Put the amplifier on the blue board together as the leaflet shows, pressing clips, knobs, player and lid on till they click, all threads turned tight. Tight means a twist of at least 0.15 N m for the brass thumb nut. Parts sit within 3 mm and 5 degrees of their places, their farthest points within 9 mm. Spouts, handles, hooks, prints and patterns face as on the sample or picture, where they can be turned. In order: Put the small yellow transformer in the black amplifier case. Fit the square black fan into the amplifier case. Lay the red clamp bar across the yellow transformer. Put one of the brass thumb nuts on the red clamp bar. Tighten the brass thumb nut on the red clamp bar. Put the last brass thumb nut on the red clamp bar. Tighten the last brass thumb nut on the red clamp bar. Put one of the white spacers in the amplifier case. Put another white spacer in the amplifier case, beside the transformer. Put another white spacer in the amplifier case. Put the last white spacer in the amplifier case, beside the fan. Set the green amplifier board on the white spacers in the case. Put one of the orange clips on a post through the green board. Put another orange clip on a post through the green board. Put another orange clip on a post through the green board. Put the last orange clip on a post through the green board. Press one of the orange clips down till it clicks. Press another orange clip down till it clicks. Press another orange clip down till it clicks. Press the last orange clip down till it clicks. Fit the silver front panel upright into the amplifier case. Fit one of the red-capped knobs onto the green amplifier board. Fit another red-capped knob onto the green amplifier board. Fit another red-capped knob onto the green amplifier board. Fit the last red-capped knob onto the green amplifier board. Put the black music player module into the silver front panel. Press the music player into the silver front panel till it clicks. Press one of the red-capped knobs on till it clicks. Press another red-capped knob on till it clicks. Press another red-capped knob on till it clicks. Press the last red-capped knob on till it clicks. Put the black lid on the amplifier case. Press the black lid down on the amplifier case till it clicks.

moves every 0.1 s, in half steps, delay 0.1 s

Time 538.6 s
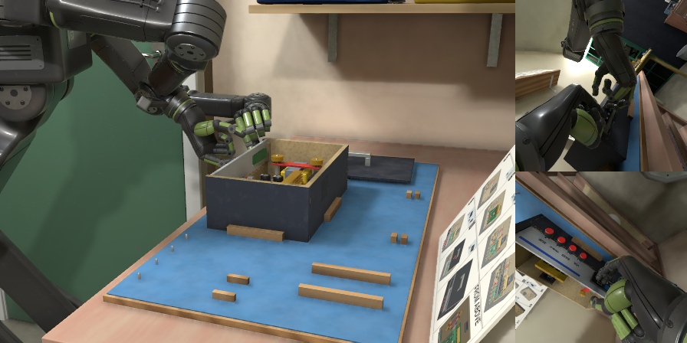C516 R488566528593502462497600498034t516522624i523571626m506571625r490540566l478539560e473506491 L497570541518560422532571563000t521456581i517452624m506456575r490460566l478461560e431554624

R473470462515514494500e501486466 Li500504498
R480466455521522493500e503466464 L496498499i501505499
R492470458525526493500e503456468 Li500500501
R503476466525526493500e500458474 L498498500
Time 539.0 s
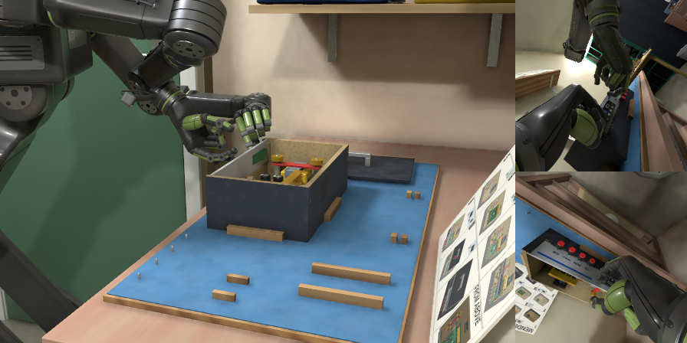C516 R483561520588504452501599511034t516522624i523571626m506571625r490540566l478539560e473500484 L497570540518560422532571563000t521456581i518455623m506456575r490460566l478461560e431554624

R508480471525528491500e499468467 Li499498501
R512482473525528491500e493486461
R514482476525528491500
R517484478525528491500
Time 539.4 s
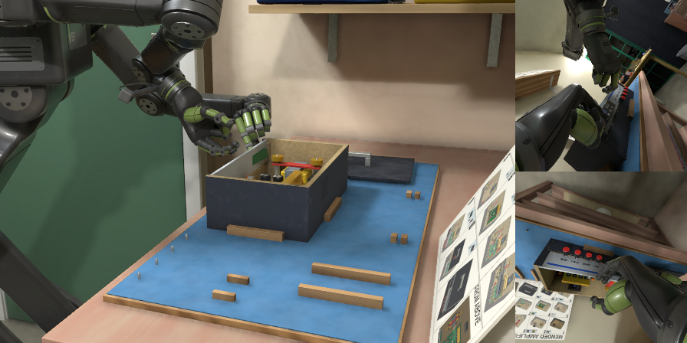C516 R485557513576511436511595529034t516522624i523571626m506571625r490540566l478539560e472496476 L497570540518560422532571563000t521456581i517453624m506456575r490460566l478461560e431555624

R519488480525526491500
R519490482525526491500
R520490485525526491500
R522490485525526493500
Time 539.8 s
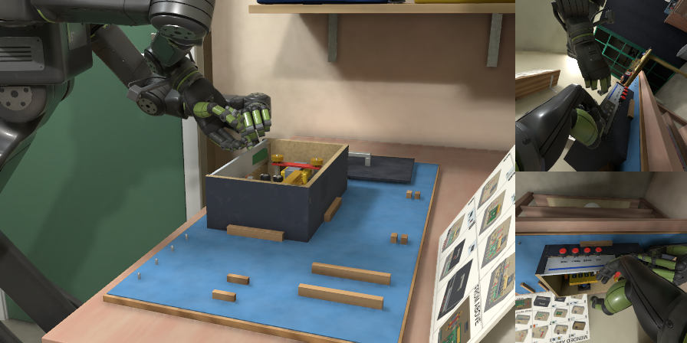C516 R489555508563520425524587543034t516522624i523571626m506571625r490540566l478539560e470496467 L497570540518560422532571563000t521456581i517453624m506456575r490460566l478461560e431555624

R524490485525528493500
R524492487525528491500
R524492489525526491500
R524492489525526491500
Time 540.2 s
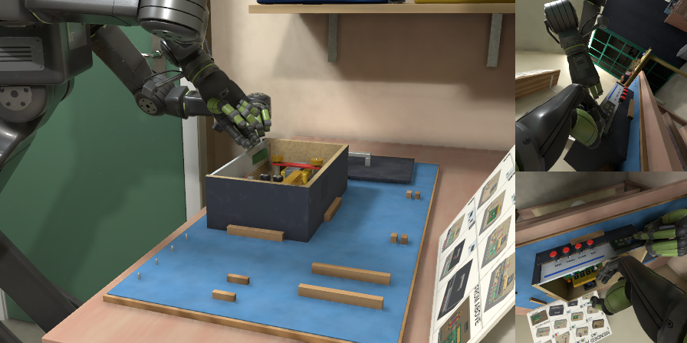C516 R494554505548532418538576552034t516522624i523571626m506571625r490540566l478539560e467497461 L497570540518560422532571563000t521456581i517453624m506456575r490460566l478461560e431555624

R526494489525526491500
R526494489525526491500
R525494491525526491500
R527494492525528491500
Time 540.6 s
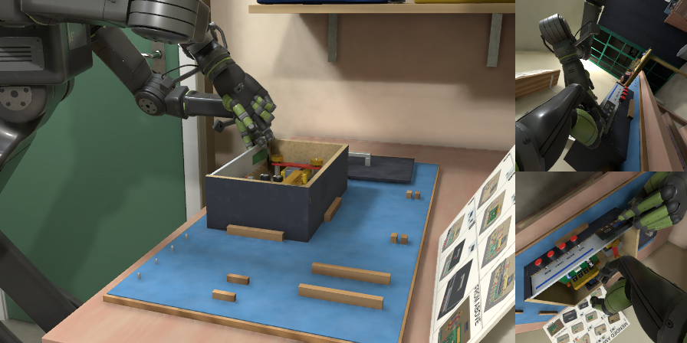C516 R499554503533545417553563556034t516522624i523571626m506571625r490540566l478539560e465498456 L497570540518560422532571563000t521456581i517453624m506456575r490460566l478461560e431555624

R527494494525528493500e493498489
R527494494525526493500
R529494496525526491500
R527498498525526491500
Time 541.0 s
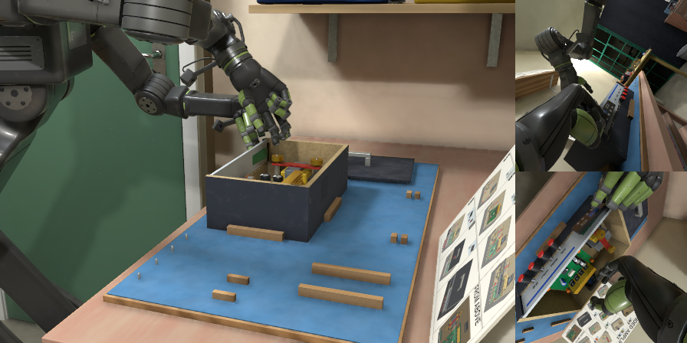C516 R505553501519559422568549554034t516522624i523571626m506571625r490540566l478539560e463498454 L497570540518560422532571563000t521456581i517453624m506456575r490460566l478461560e431554624

R527496498525526491500
R529496498525526491500
R528496500525526491500e495518495
R526496502525526491500
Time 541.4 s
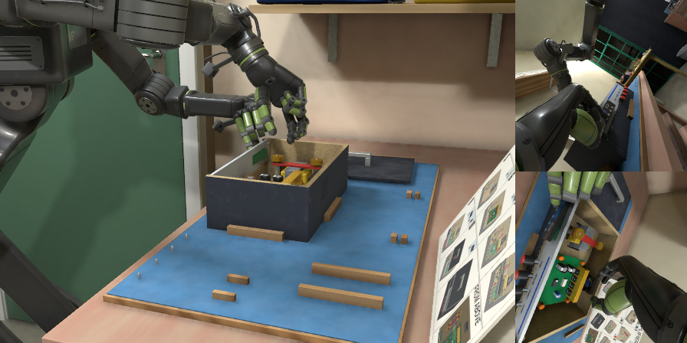C516 R511554501508573432581535547034t516522624i523571626m506571625r490540566l478539560e462501452 L497570540518560422532571563000t521456581i517453624m506456575r490460566l478461560e431554624

R526496502525528491500
R528498502525528491500
R528498504525526491500
R525500506525526491500
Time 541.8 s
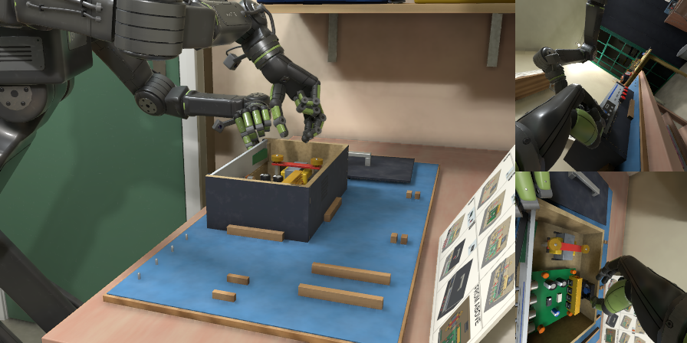C516 R517554502500584446591522535034t516522624i523571626m506571625r490540566l478539560e461504452 L497570540518560422532571563000t521456581i517453624m506456575r490460566l478461560e431555624

R525500508525526491500
R525500510525526491500
R524502514525526491500
R524502516525526491500
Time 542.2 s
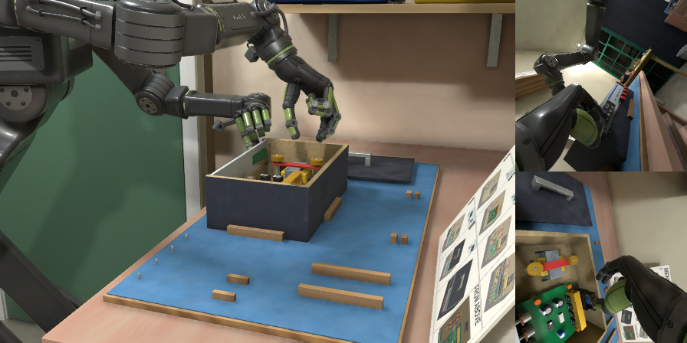C516 R523555504496593464598511519034t516522624i523571626m506571625r490540566l478539560e461507452 L497570540518560422532571563000t521456581i517453624m506456575r490460566l478461560e431555624

R526502518525526491500
R525504520525528491500
R523504525525528491500
R524502532525526491500
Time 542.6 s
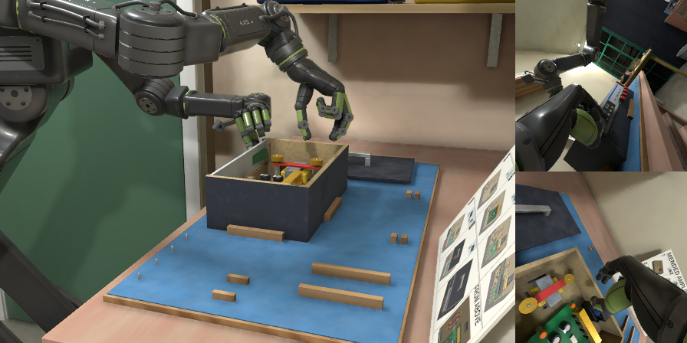C516 R529557509496598483600504500034t516522624i523571626m506571625r490540566l478539560e462510455 L497570540518560422532571563000t521456581i517453624m506456575r490460566l478461560e431555624

R525500540523524493500e514508530
R520502543519518495500
R513508534511512495500
R505514521
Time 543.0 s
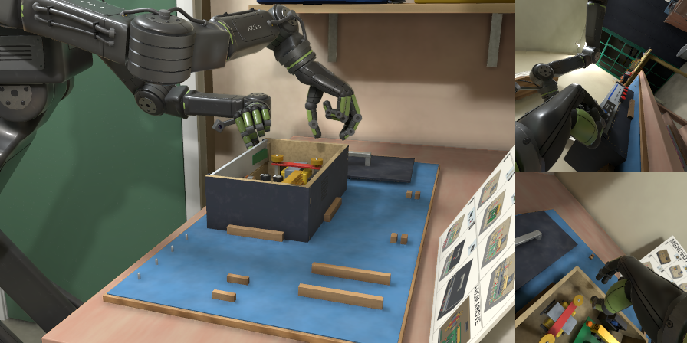C516 R534558518499600499599501484034t516522624i523571626m506571625r490540566l478539560e464513461 L497570540518560422532571563000t521456581i517453624m506456575r490460566l478461560e431554624

R501508510
hold
hold
hold
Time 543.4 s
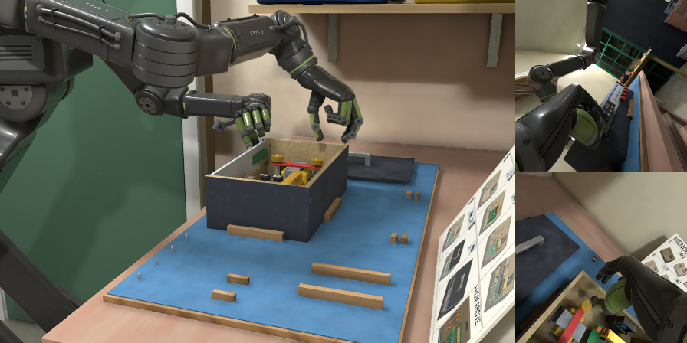C516 R535560519500600499599500483034t516522624i523571626m506571625r490540566l478539560e464513462 L497570540518560422532571563000t521456581i517453624m506456575r490460566l478461560e431554624

hold
R498496502 L498498502
R495496503 L497498504
hold
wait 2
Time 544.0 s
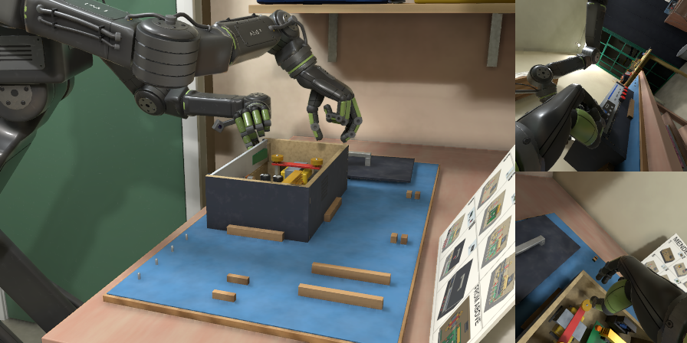C516 R535560520500600499599500483034t516522624i523571626m506571625r490540566l478539560e464513462 L496570541518560422532571563000t521456581i517453624m506456575r490460566l478461560e431554624

Rt501501500i501502500
Rt522508499i501515500m500509503r500499504
Rt544531489i503545492m500526504r499505528l500499510
Rt548550473i502555482m499560492r495541552l494516537
Rt526561459i502550474m498563481r490593533l484557540
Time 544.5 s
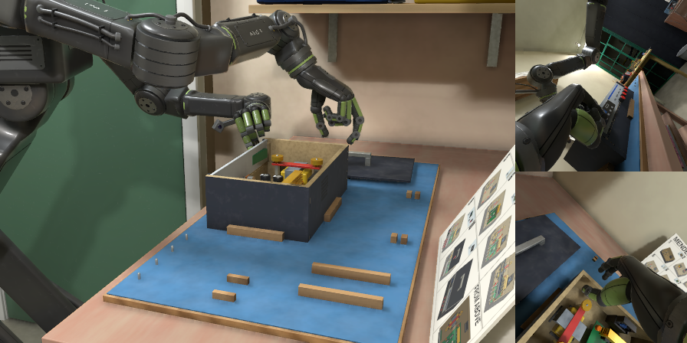C516 R535560520500600499599500483044t561551614i526614619m506604629r488548600l479540577e464513462 L496570541518560422532571563000t521456581i517453624m506456575r490460566l478461560e431554624

Rt495553460m498543479r493595500l480578513
Rt486530477i500511489m499518487r499559478l487559491
Rt492510492i500502498r502516488l496520490
Rt498502499i499488508m500495503r501502498l500505496
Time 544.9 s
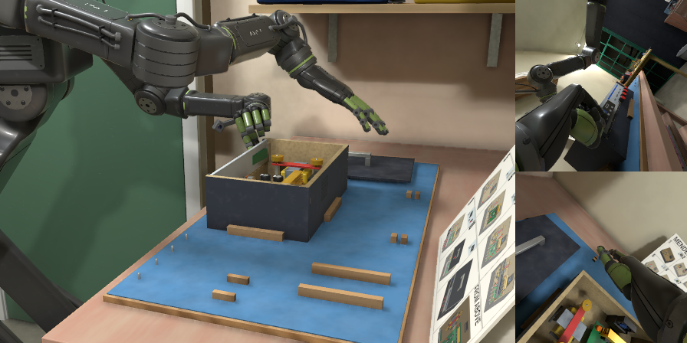C516 R535560520500600499599500483029t560601576i527642599m504648608r483642601l460615592e464513462 L496570541518560422532571563000t521456581i517453624m506456575r490460566l478461560e431554624

Rt502498502i497464514m500473512r501485509l502496502
Rt503496503i497448506m500451509r503461513l505480507
Rt501497503i498457495m500450498r503449506l507463504
Rt503496502i499479494m500469494r503457494l506465497
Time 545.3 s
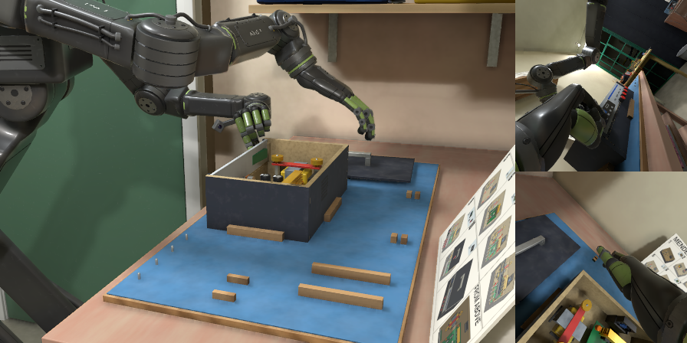C516 R535560520500600499599500483000t562598579i523588609m504598618r486602614l465592599e464513462 L496570541518560422532571563000t521456581i517453624m506456575r490460566l478461560e431554624

Ri500493496r501477492l503476492
Ri500497498m500495497
hold
R498494500 L493496503500500498500
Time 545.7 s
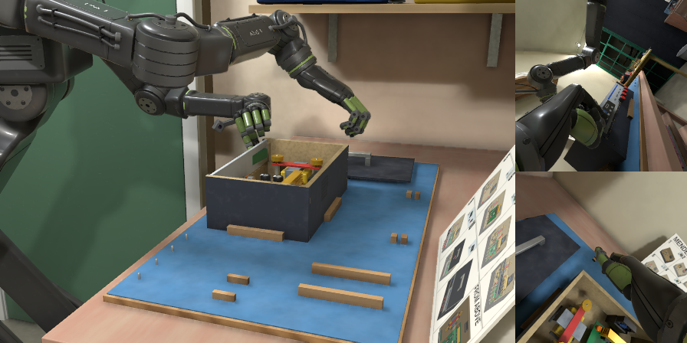C516 R535560520500600499599500483000t564595580i523580605m505584612r487579606l468569591e464513462 L496570541518560422532571563000t521456581i517453624m506456575r490460566l478461560e431554624

R500484500 L483496506503500494500
L475498507506500489500
R502508498 L478498501509498477500
R507540497 L484498496512498469500
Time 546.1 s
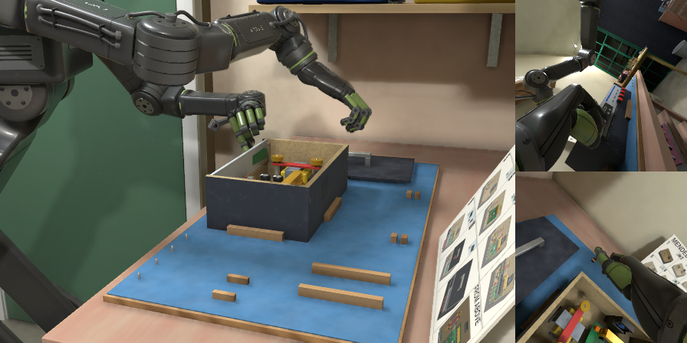C516 R535559520500600499599500483000t564595580i523580605m505584611r487579606l468568591e465513463 L493570541525562425538565566000t521456581i517453624m506456575r490460566l478461560e427555627

R513570494 L489498492513498465500
R513580494 L491498491513498463500e493498519
R507566495 L491498491515496464500e493498519
R502544498 L491496493515496464500
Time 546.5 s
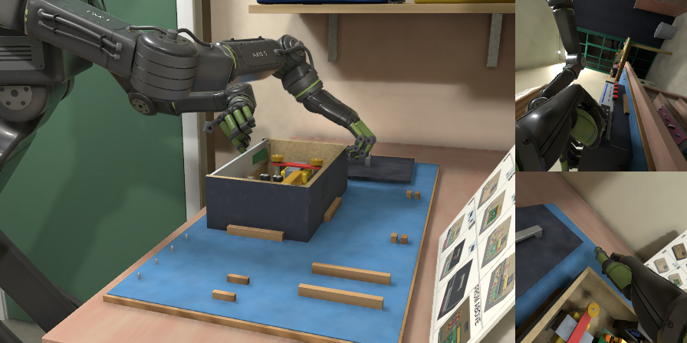C516 R538574518499600499599501483000t564595580i523580605m505584611r487579606l468568591e463520465 L492570540543561433551545573000t521456581i517453624m506456575r490460566l478461560e425555631

L489498492515498466500
R496502501 L489498492515498464500
R498498502 L491498491513498463500
L491500491513498465500
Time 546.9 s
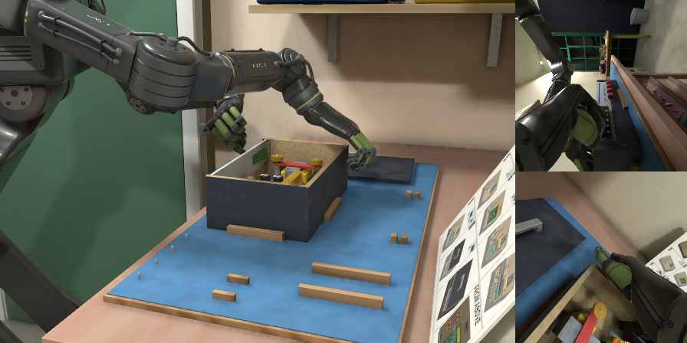C516 R538577518500600499599500483000t564595580i523580605m505584611r487579606l468568591e463521465 L491570538559554440559522578000t521456581i517453624m506456575r490460566l478461560e423556634

L493500493515496466500
L491500493515496464500
L491500491513498463500
L491500491513498463500
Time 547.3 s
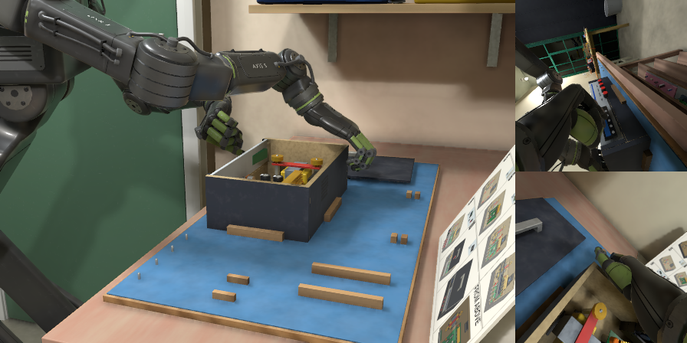C516 R538577518500600499599500483000t564595580i523580605m505584611r487579606l468568591e463521465 L490570537574542447559497580000t521456581i517453624m506456575r490460566l478461560e420556635

L493500493515496466500
L495502493514496470500
L503500490510498475500
L507500491506500485500
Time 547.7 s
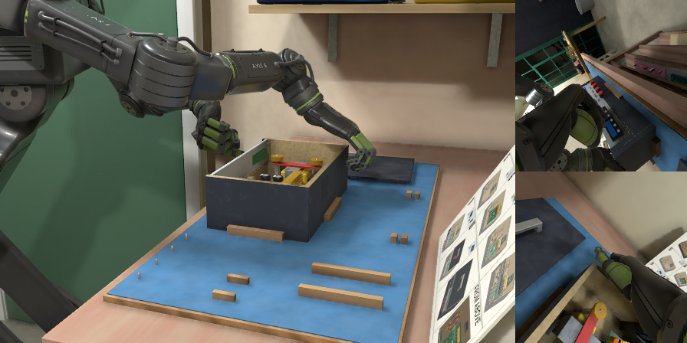C516 R538577518500600499599500483000t564595580i523580605m505584611r487579606l468568591e463521465 L490570535583529453554476580000t521456581i517453624m506456575r490460566l478461560e418558634

hold
L500498500500500498500
hold
hold
